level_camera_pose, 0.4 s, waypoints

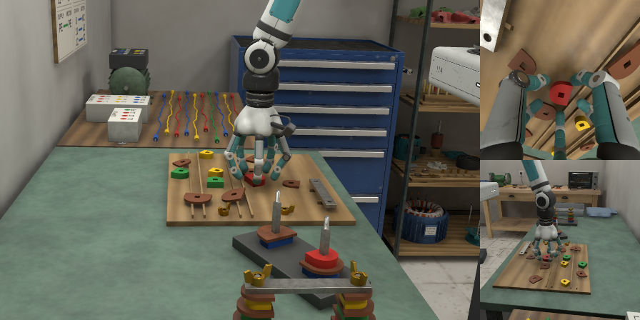R 53 413 1207, 0 100 0, -96 0 29, 64, tips 0 -40 147, 38 -12 147, 23 32 147, -24 33 147, -38 -12 146. Base. Camera 451, 1 31 95, 100 -4 0
R513603552500600500404500529064t500500500i500500500m500500500r500500500l500500500 B500500500

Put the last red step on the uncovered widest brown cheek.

R513605552500600500404500529064t500501500r500499500l501500500
